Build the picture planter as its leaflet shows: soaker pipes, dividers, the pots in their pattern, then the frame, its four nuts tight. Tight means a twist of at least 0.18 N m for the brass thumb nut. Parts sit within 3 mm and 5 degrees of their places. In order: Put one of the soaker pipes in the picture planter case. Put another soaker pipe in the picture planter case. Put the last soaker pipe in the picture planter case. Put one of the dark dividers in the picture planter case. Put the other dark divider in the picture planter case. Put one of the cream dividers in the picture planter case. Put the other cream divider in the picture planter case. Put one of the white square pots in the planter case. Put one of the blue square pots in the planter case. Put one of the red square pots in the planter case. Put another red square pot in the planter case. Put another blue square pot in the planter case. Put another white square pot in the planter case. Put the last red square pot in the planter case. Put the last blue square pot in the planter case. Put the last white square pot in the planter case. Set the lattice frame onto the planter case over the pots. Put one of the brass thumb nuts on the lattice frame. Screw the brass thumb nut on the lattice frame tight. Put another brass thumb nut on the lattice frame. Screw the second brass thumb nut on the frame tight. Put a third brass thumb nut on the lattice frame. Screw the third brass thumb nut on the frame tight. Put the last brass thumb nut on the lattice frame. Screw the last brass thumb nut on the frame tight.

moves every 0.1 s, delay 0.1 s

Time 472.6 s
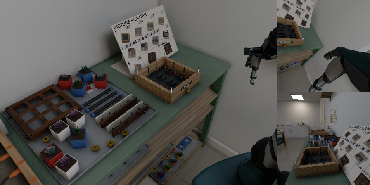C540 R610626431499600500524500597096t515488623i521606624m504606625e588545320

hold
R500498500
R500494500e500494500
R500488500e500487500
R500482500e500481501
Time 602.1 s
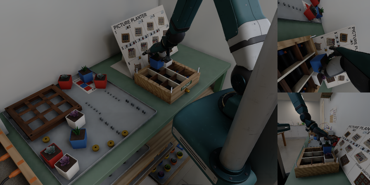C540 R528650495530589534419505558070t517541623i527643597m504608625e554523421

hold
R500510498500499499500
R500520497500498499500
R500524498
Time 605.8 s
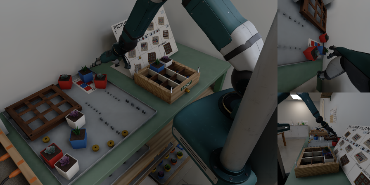C540 R461650479510582556400508506085t515529624i527643597m504615624e526534414

R481527494501496500500
R494520497
hold
R499500499
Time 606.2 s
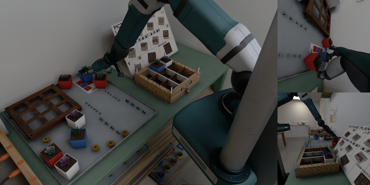C540 R457658478508582557400508502085t515529624i527643597m504615624e521540415

hold
Rt500484500m500495501
Rt501500500
hold
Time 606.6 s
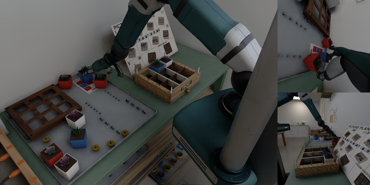C540 R456658478508582557400508502091t515521625i527643597m504611624e521541415

hold
Rt500504500
hold
hold
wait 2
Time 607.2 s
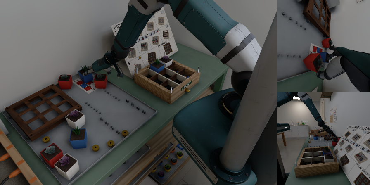C540 R456658478508582557400508502082t515529624i527643597m504610625e521541415

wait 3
R500511500
R501521500499501500500
R502523500
R502517500
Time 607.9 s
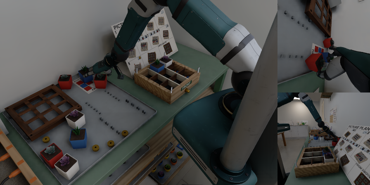C540 R457663478508582557400508503082t515529624i527643597m504610625e519545417

R502509499
hold
hold
hold
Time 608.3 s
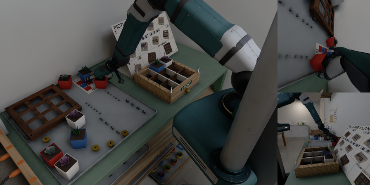C540 R457667478508582557400508503082t515529624i527643597m504610625e519546417

Rt500508499m500494501
Rt500509498
Rt500509498
Rt501509497m500496500
Rt500509497
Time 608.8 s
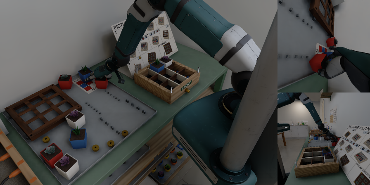C540 R457667478508582557400508503073t516536623i527643597m504606625e519546417

Rt501509497
R500500500t501508497m500494501
Rm500494501
Rm500494501
